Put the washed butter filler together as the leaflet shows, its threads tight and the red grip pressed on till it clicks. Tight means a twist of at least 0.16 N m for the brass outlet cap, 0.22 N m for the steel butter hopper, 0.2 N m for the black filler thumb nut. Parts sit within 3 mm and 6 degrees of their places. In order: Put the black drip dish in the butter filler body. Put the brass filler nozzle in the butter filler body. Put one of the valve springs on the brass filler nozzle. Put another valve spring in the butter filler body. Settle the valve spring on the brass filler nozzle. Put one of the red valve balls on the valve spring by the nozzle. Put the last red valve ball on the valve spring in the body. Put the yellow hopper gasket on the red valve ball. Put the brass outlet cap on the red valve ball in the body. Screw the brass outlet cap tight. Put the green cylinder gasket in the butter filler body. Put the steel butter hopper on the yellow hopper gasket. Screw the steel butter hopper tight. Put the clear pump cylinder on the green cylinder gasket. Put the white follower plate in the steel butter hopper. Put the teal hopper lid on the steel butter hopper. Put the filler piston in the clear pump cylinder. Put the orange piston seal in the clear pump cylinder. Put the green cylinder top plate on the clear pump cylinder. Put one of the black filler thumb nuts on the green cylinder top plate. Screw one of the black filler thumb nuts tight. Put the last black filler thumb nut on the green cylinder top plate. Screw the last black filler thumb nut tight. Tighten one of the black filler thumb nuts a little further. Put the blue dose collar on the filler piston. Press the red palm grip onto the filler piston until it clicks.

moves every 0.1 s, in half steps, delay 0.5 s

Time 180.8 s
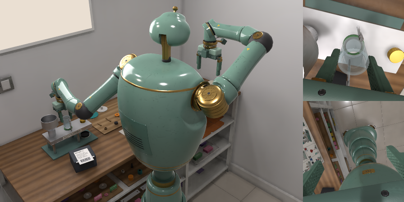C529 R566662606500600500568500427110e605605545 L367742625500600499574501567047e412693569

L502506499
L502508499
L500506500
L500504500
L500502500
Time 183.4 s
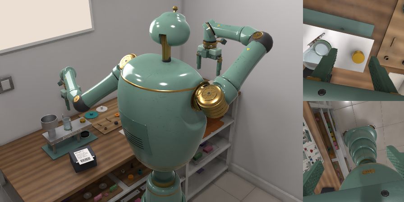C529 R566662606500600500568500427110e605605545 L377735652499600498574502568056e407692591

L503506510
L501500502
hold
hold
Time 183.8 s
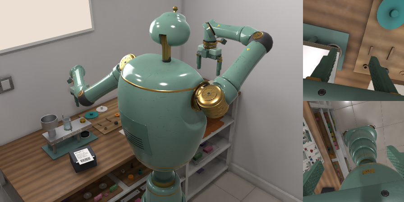C529 R566662606500600500568500427110e605605545 L383742670499600498574502567056e409692605

hold
hold
R500508500e501510502 L500508500e490494494
R500524500e504524503 L500522500e479494491
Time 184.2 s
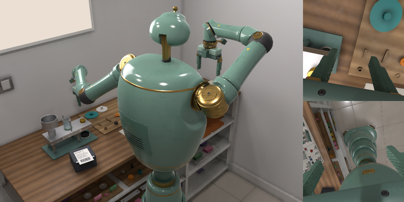C529 R566662606500600500568500427110e605605545 L384743673499600499574502567056e409692606

R502540499e506540503 L502538499e479502491
R502550499e507546505 L502548499500500500500e483510493
R500554500e508550507 L500554500e487514498
R500548500e507546505 L500546500e490516499
R500542500e506542503 L499540498e493518499
R502536499e506540503 L499536498e493518499
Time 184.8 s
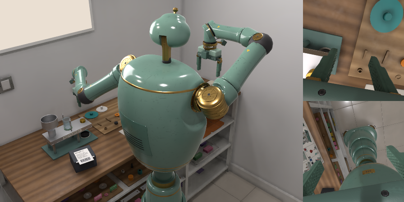C529 R565664606500600500568500427110e606608545 L384745673499600499574502567056e407691605

R502540499e507542505 L499542498e494518501
R500540500e507540505 L502540499e494516501
R499532498e505536504 L500532500e492510502
R498518496e503528501 L500520500e492502502
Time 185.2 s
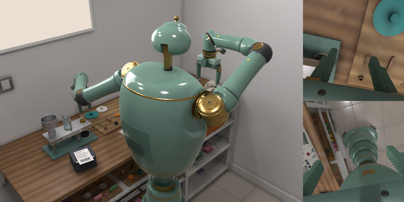C529 R566676606500600500568500427110e608620547 L384757673499600499574502567056e404695604

Re500512500 L500508500e494494501
Le496492502
hold
hold
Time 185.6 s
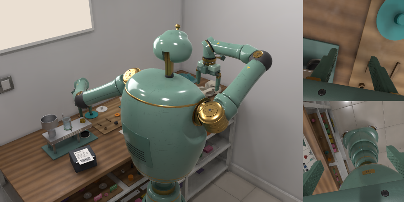C529 R566685606500600500568500427110e609629548 L384766673499600499574502567056e402698605

hold
L507502517503502501471e507516510
L513502536504504503500e515530524
L520504558505506504500e524538540
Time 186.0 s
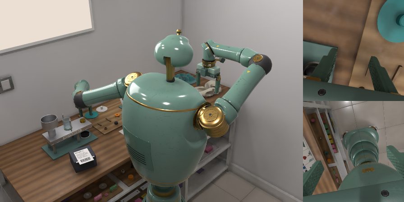C529 R566686606500600500568500427110e609630547 L384767673499600499574502567056e401697605

L527506574507508508500e527534554
L534508593509510509500
R500500500 L539508606511512508500
L540508612511512508500
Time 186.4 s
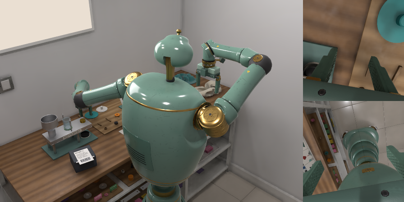C529 R566686606500600500568500427110e609630547 L385768675498600500575501566032e403700607

L538508609513512507500
L534506596513510507500
L528504576510508506500
L521502555506506503500
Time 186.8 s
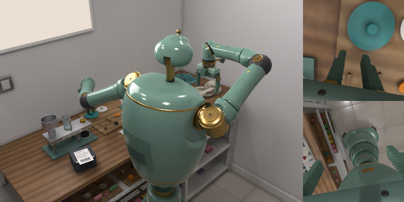C529 R566686606500600500568500427110e609630547 L391770692494600505579502562027e409705622

L513502536
L505500518
L501500506501500502500
hold
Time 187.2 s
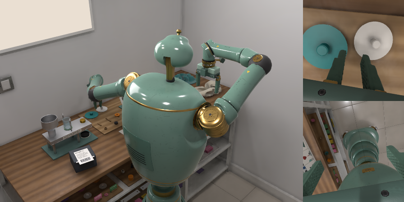C529 R566686606500600500568500427110e609630548 L397772712490599512583501556027e416704635

hold
L502516499502500499500
L502532499
L500534500
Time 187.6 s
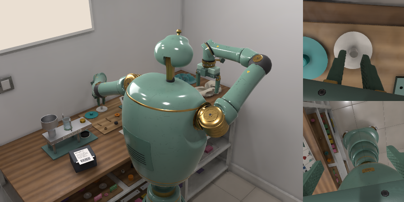C529 R566686606500600500568500427110e609630548 L400772720489598515584501554027e421703643

L500524500
hold
L499502498501500502500
hold
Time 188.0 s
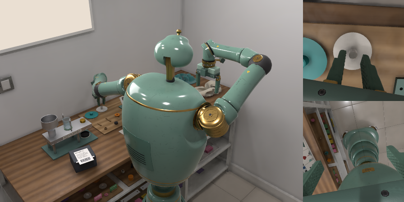C529 R566686606500600500568500427110e609630548 L401774720489598515585501553027e423704644

hold
L500498500500500500482
hold
hold
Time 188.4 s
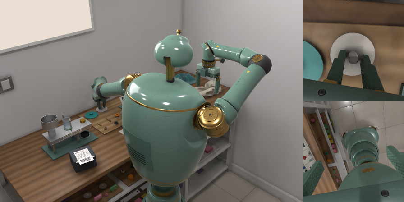C529 R566686606500600500568500427110e609630548 L401779721489598515585501553027e424705645

hold
hold
L498488492499500498504
L493476483495500496500
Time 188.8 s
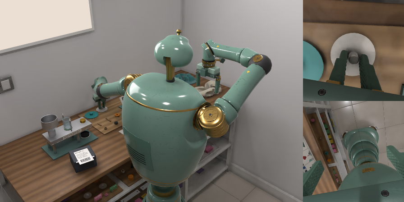C529 R566686606500600500568500427110e609630548 L400779721488598516585502553015e424705645

L487466464492500493500
L481462449489500492500
L474458435486500491500
L471456429484500491500
L473462433485500492500
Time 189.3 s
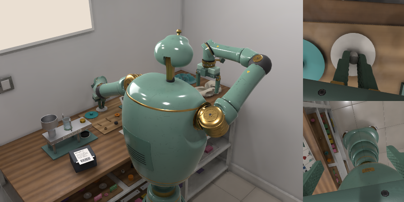C529 R566686606500600500568500427110e609630548 L400776719490598514585501553014e422704643

L478468442487500493500
L483478457491500496500
L488486470
L494492485
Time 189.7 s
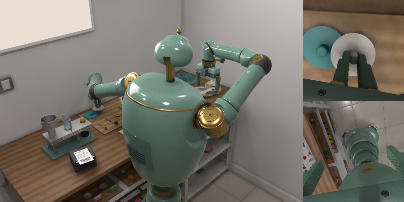C529 R566686606500600500568500427110e609630548 L395767707496600506584501554014e414702634

L497496495499500498500
hold
L500500500
hold
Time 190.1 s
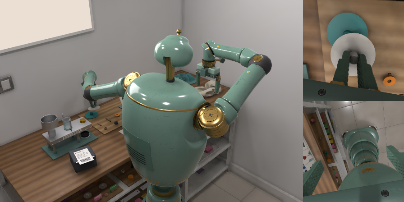C529 R566686606500600500568500427110e609630548 L391763698498600500584501554014e410700629

hold
R499494498 L500494500
R499482498e496482497 L500482500e497484499
R499464498e493466495 L502466499e496466497
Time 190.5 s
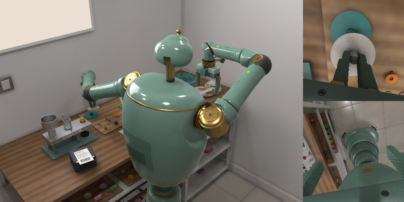C529 R566686606500600500568500427110e609630548 L391762697499600499584501554014e409700628

R498450496e492454493 L501452497e494456497
R498450496e492454493 L499450498e494454497
R500456500e493458495 L500454500e495458498
R501464502e495462496 L500462500e497462499
R502464499e496462497 L500462500e497462499
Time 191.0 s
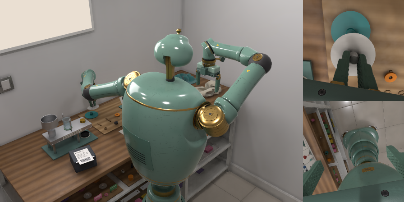C529 R566682606500600500568500427110e608626547 L391758697499600499584501554014e409697627

R502464499e496462497 L500462500e497460499
R502474499e500468500 L502472499e500464500
hold
L500498500
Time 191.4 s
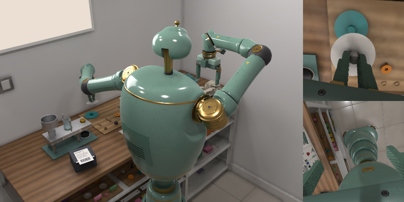C529 R565673606500600500568500427110e606617546 L391749697499600499584501554014e408688627

hold
hold
hold
hold
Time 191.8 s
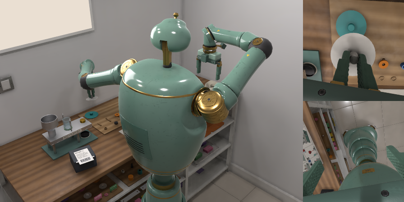C529 R565667606500600500568500427110e606611546 L391743697499600500584501554014e408681627

L498496496
L493492483501500502500
L485484467503498501500
L474474448503496501500e480512442
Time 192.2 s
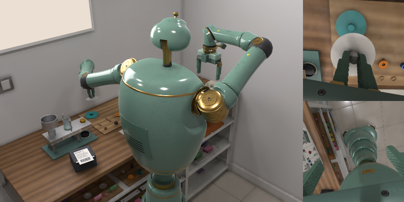C529 R566668606500600500568500427110e606611546 L391743697499600499584501554014e408681627

L467466431504496503500e483524430
L460458417504496503500e488532418
L455454404504494503500e495534414
L451454397505494504500e495526412
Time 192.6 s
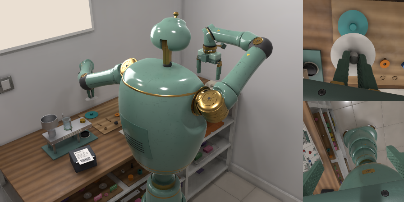C529 R566668606500600500568500427110e606611546 L389742694499600500584501554014e406681623

L450456395503494505500e494508413
L449460393502494504500e501510418
L448464392504494503500e508514423
L447472390505494504500e512510421
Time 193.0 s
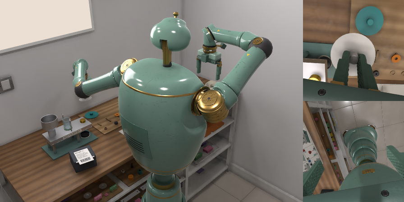C529 R566668606500600500568500427110e606611546 L382733677497600504582500557014e403688606

L447476390505494504500e513504423
L445482389505494504500e516502428
L445488389505494504500e519506435
L447494390503492505500e522508445
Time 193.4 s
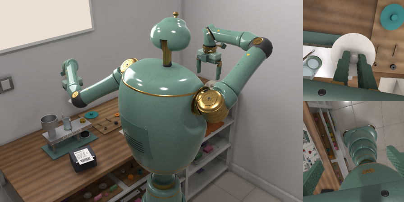C529 R566668606500600500568500427110e606611546 L372725657493600507580501560014e403690592

L451498397503494505500e524512455
L456502410502494504500e519510467
L465506428502496504500e514508476
L477512453e512510489
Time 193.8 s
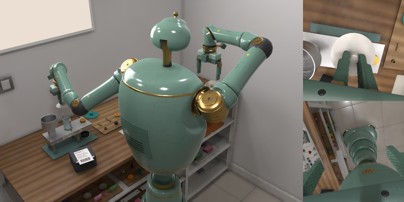C529 R566668606500600500568500427110e606611546 L360719631489599511577501564014e407692572

L487516473
L494512489
hold
hold
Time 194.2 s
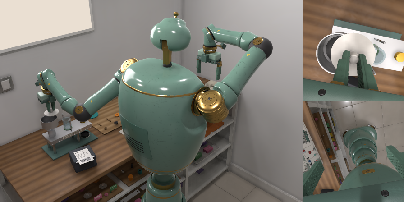C529 R566668606500600500568500427110e606611545 L351720612486598513574502567014e412694564

L502498499
hold
L502504499
L503508501502498499500
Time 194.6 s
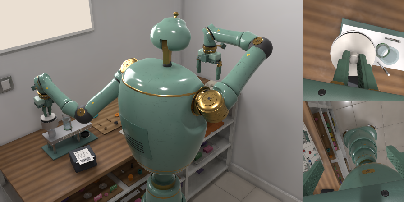C529 R566668606500600500568500427110e606611545 L349722608486598513574502567014e413695564

L503514501
L500518500
L500524500
L500528500
L500528500
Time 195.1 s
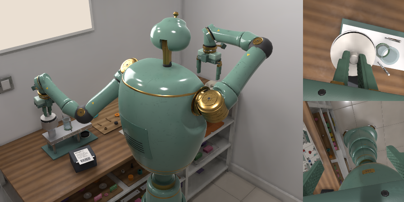C529 R566668606500600500568500427110e606611545 L349722608486598513574502567014e413696564

L502526499e508518511
L502524499e508518511
L500520500e507512508
L500514500e503506505
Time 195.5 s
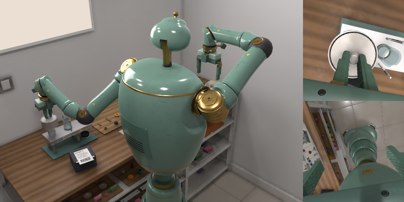C529 R566668606500600500568500427110e606611545 L349727608486598514574501568014e415699565

L500508500e502504504
L499504498
hold
hold
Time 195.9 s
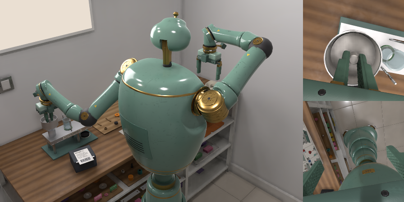C529 R566668606500600500568500427110e606611545 L349732608486598514574501568014e417702567

L500500500499500498518
hold
hold
hold
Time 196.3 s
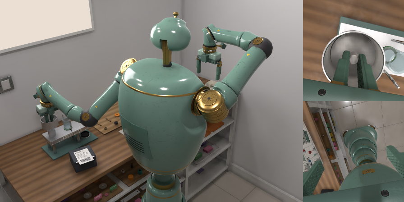C529 R566668606500600500568500427110e606611545 L349734608486598513574501568014e417703567

L502496499
L502480499
L500460500
L503442505
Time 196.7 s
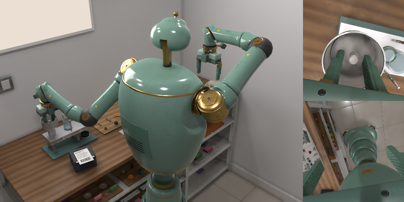C529 R566668606500600500568500427110e606611545 L349734608487598513574501568032e417702568

L506436515500502500500e477466492
L515444535500504500500e479472502
L523460556500504500500e479478511
L532482580500504500500e482490526
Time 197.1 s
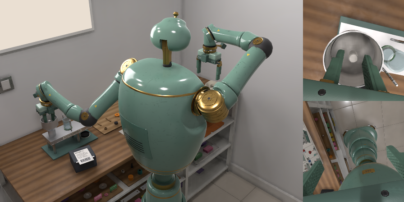C529 R566668606500600500568500427110e606611545 L349730608486598513574501568032e416700566

L538504595500504500500e486502542
L544528606502506499500e496520555
L545546608502506499500e503532564
L543558604502506499500e510538569
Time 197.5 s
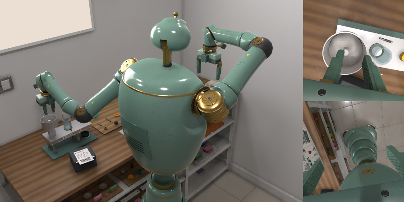C529 R566667606500600500568500427110e606611545 L351720613486598513575501566032e412695565

L541564601500506500500e517538570
L542568598e523538572
L541570596500504500500
L541572596502506499500
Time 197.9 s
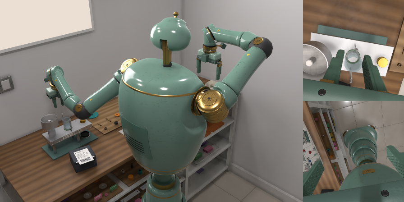C529 R566668606500600500568500427110e606611545 L361724637487598514577501563032e410697577

L539574597503506501500
L538574595501506502500
L540572594501506502500
L540572594503506501500
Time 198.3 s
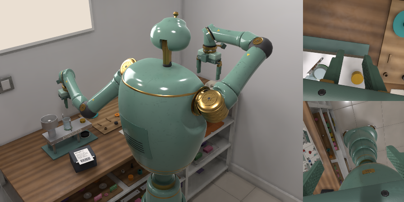C529 R566668606500600500568500427110e606611545 L369739658488598514579501561032e413705592

L538570591503506501500
L533560578
L527548563500504500500
L520536546
